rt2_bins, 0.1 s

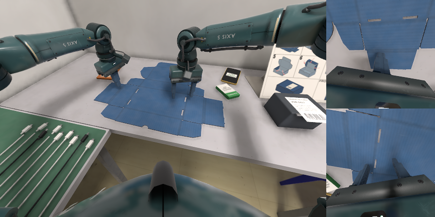R 519 -81 38, -2 0 -100, -12 99 0, 65. L 603 213 37, 8 -3 -100, -84 53 -8, 0. Base. Head 0 45. Camera 111 0 363, 71 0 -71, 0 -100 0

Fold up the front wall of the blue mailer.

0 130 134 128 128 128 132 76 142 131 129 126 128 150 254 128 128 128 128 128
